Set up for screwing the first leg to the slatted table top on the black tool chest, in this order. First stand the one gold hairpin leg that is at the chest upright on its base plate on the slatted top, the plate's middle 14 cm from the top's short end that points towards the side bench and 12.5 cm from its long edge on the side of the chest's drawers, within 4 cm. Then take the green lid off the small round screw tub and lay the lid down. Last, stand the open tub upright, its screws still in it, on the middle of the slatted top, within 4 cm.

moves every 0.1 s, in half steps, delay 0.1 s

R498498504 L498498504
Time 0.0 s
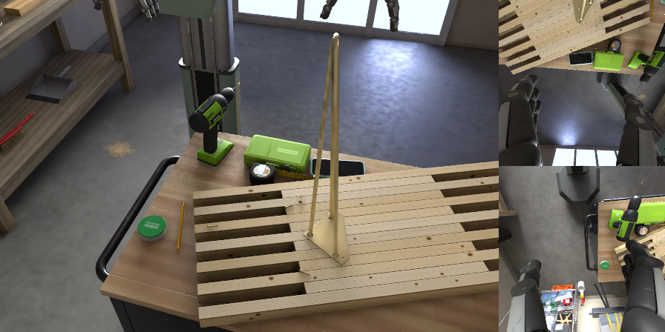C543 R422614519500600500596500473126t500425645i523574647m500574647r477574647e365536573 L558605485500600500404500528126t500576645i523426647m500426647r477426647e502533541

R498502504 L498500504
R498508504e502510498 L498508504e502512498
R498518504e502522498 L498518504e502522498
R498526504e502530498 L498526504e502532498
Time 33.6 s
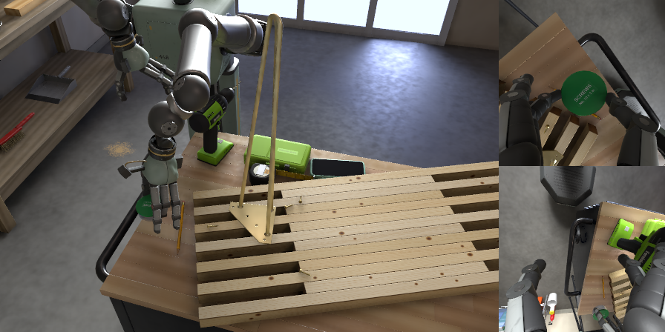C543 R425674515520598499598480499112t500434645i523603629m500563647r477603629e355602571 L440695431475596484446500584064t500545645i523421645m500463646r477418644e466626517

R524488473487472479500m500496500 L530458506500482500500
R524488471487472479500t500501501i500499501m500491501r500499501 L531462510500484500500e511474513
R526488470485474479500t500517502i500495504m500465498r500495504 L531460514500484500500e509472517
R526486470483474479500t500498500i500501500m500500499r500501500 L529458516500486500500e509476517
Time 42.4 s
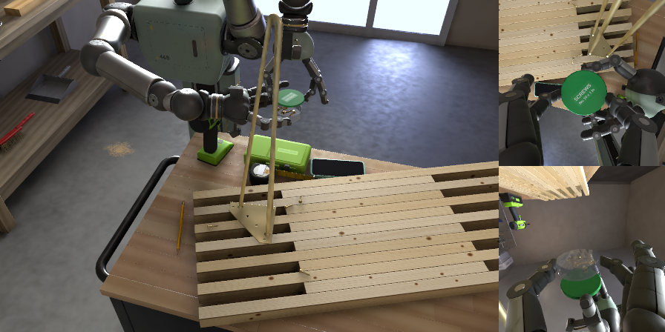C543 R519658473600506499501500600059t500456645i523580644m500532646r477580644e391656532 L521647474498595470400500508063t500544645i523422645m500463646r477422645e480588558

L500494504
L502476504
L504460502
L516462499502500500500
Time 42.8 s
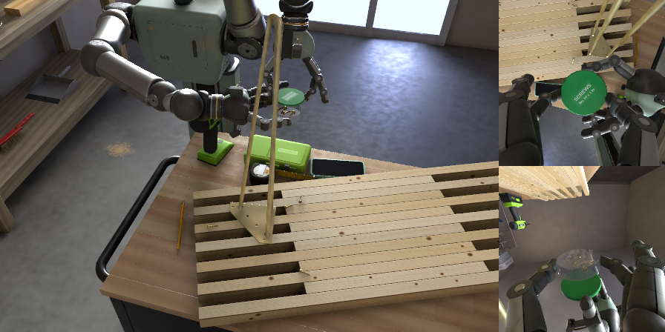C543 R519658473600506499501500600059t500456645i523580644m500532646r477580644e391656532 L522645473498596471400500508063t500544645i523422645m500463646r477422645e481588559

L532472496
L555496489
L573516486
L583532485502500500500
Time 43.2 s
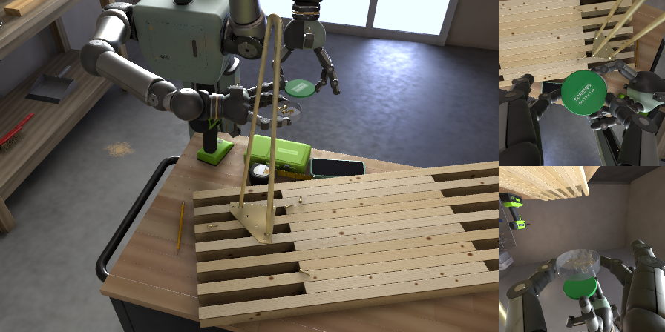C543 R519658473600506499501500600059t500456645i523580644m500532646r477580644e391656532 L529640472498596472400500508063t500544645i523422645m500463646r477422645e491587557

L589540483
L587548483
L585552485500500498500e553522457
L583558487
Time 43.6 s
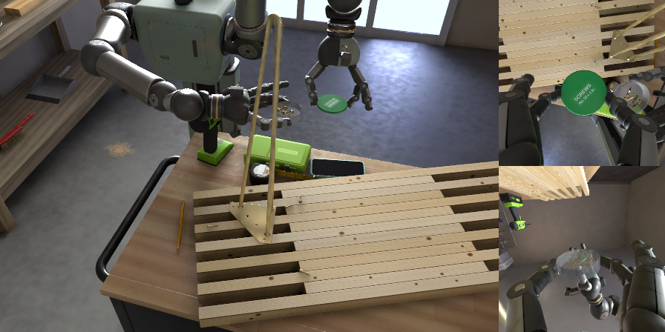C543 R519658473600506499501500600059t500456645i523580644m500532646r477580644e391656532 L548649468497596473400499508063t500544645i523422645m500463646r477422645e502591548

L577562487500502498500
L573570486
L567576488500500500500
L559582490500500500500
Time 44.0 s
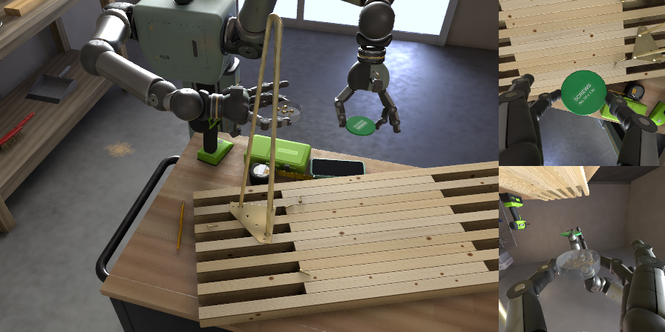C543 R519658473600506499501500600059t500456645i523580644m500532646r477580644e391655532 L566663464497596474400500509063t500544645i523422645m500463646r477422645e513597539

L551586493
L542592495500500498500
L532592494502502498500e527546460
L526592496
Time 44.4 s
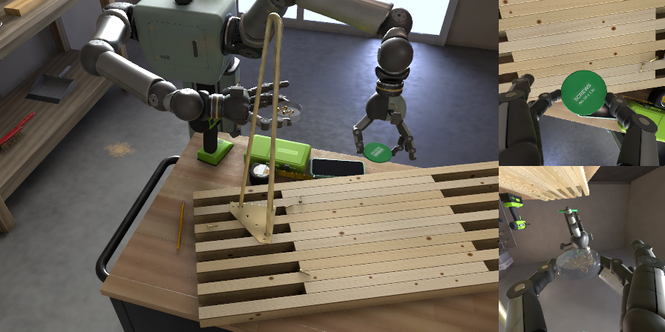C543 R519658473600506499501500600059t500456645i523580644m500532646r477580644e391655532 L578683461497597474400500509063t500544645i523422645m500463646r477422645e521606530

L520588499
L510578501
L500562502
L498546504
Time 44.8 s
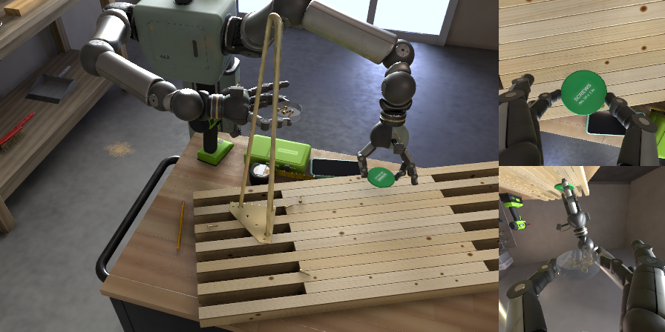C543 R519658473600506499501500600059t500456645i523580644m500532646r477580644e391655532 L582702460497597475401500510063t500544645i523422645m500463646r477422645e524615522

L498532504
L500516504
hold
hold
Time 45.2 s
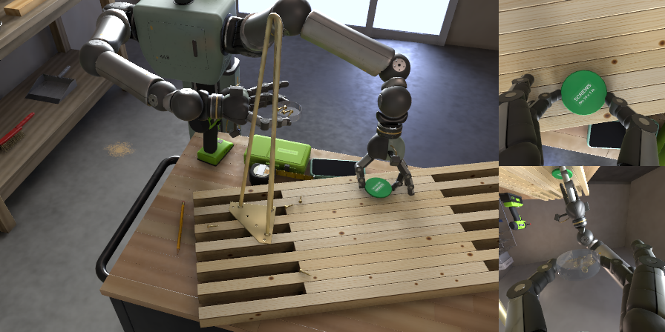C543 R519658473600506499501500600059t500456645i523580644m500532646r477580644e391655532 L582710460498597475401500510063t500544645i523422645m500463646r477421645e523619519

hold
L500498502500500500500
hold
hold
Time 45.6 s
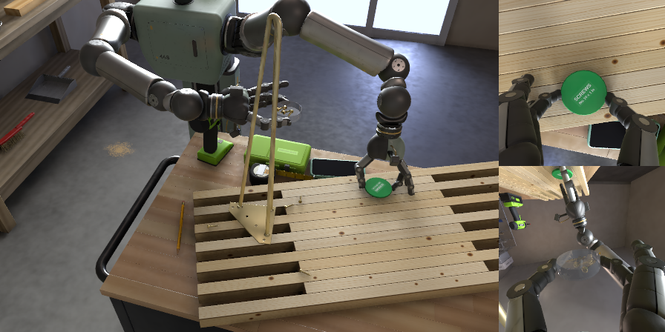C543 R519658473600506499501500600059t500456645i523580644m500532646r477580644e391655532 L582710460498597475401501510063t500544645i523422645m500463646r477421645e523619519

hold
Lt500467492i500501500m500546482
Lt500484498m500524495
Lt500501500i500499500m500500501
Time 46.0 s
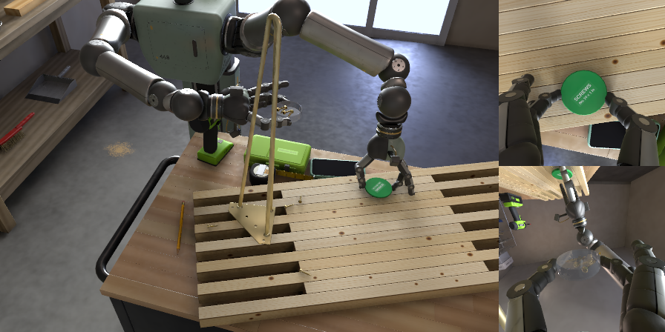C543 R519658473600506499501500600059t500456645i523580644m500532646r477580644e391655532 L582710460498597475401501510063t500544645i523422645m500463646r477422645e523619519

Li500499500
Lm500499500
Lt500499500
Lt500501500m500498499
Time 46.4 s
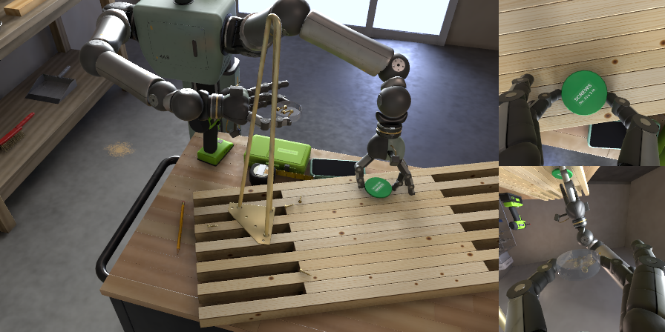C543 R519658473600506499501500600059t500456645i523580644m500532646r477580644e391655532 L582710460498597475401501510067t500547645i523421645m500462647r477422645e523619519

L498488504t500507501i500493497m500492500r500495497
L498472504500500502500t500514500i500486492m500485499r500489494
L494446504i500485491m500486500r500481489
L490424505500498500500t500508500i500487491m500492500r500483489
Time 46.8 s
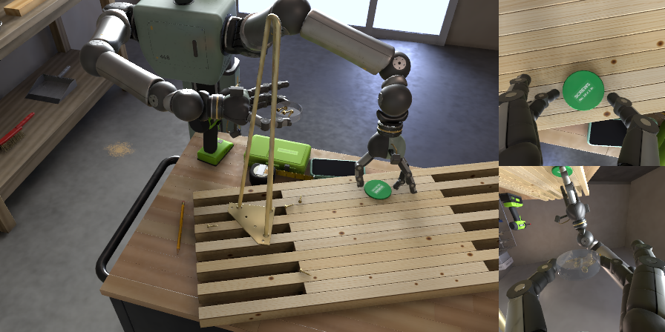C543 R519658473600506499501500600059t500456645i523580644m500532646r477580644e391655532 L582708460498597475401500510080t500552645i523415642m500454647r477418643e523618520

L482408507t500502500i500489491m500498500r500487491
L473402508500498500500t500499500i500492493
L465402510500498500500t500497500i500494495e488458537
L461404512500496500500t500497500i500497498r500496496e485456541
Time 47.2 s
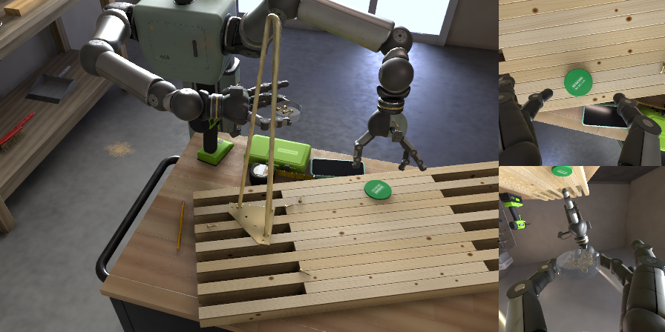C543 R519658473600506499501500600059t500456645i523580644m500532646r477580644e391655532 L579689461498597475400500509095t500559645i523401632m500447647r477402633e520609526

L453404513t500497500i500498499r500496496
L445410515500498500500t500497500
L437416514500498502500r500498498
L429420516500496502500
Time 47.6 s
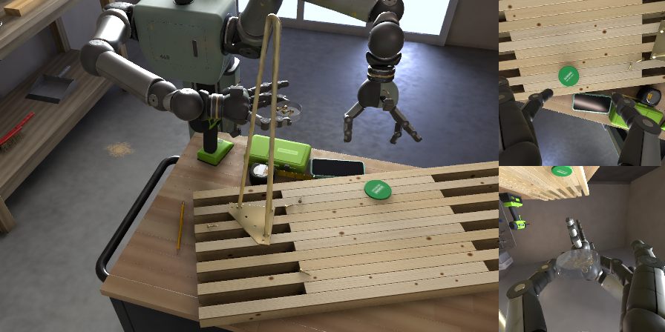C543 R519658473600506499501500600059t500456645i523580644m500532646r477580644e391655532 L569669463499597475400501507092t500556645i523397629m500447647r477401632e514600535

L427426520
L421432519502498500500
L417438521502498500500r500497498
L413442521500498500500
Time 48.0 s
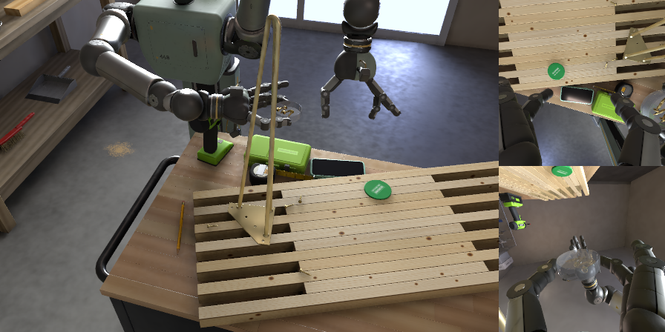C543 R519658473600506499501500600059t500456645i523580644m500532646r477580644e391655532 L554653466499597475400500504090t500555645i523397629m500447647r477402633e505593544

L411448521500498500500r500496496e459478544
L410456523r500497497
L417468521500498502500
L427484518500498502500
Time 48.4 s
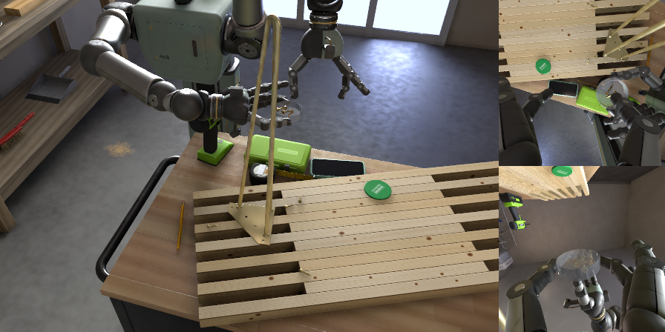C543 R519658473600506499501500600059t500456645i523580644m500532646r477580644e391655532 L535642470500597475400501503090t500555645i523397629m500447647r477399631e494588554

L445506513r500499499
L461530510500498500500
L477548509
L488556507
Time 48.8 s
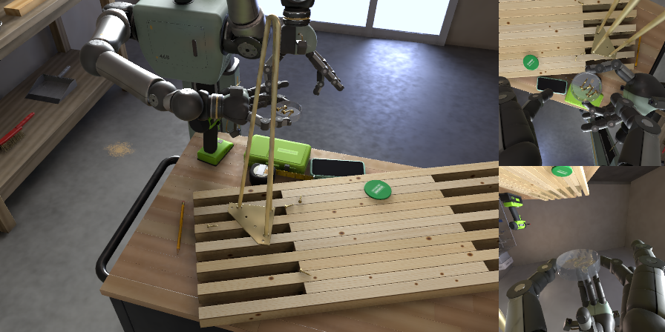C543 R519658473600506499501500600059t500456645i523580644m500532646r477580644e391655532 L522644473500597475400500501090t500555645i523397629m500447647r477398629e483588557

L496550506t500496500m500504500
L498538504t500493500m500507500
L500522502t500490500m500510500
Lt500490500m500511500
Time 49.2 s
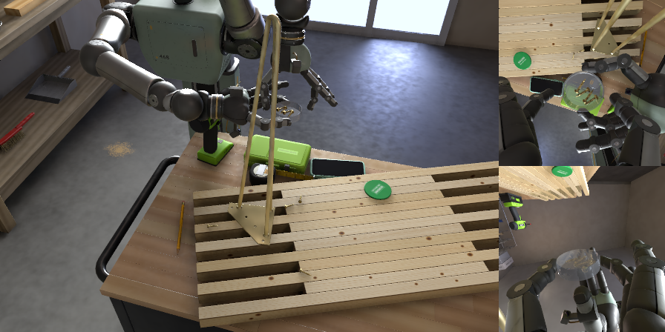C543 R519658473600506499501500600059t500456645i523580644m500532646r477580644e391655532 L521655473500597475400500501085t500553645i523397629m500450647r477398629e476591554

Lt500492500m500512500
Lt500499500m500507500
Lt500505500m500505500
L498498504t500504500m500501500
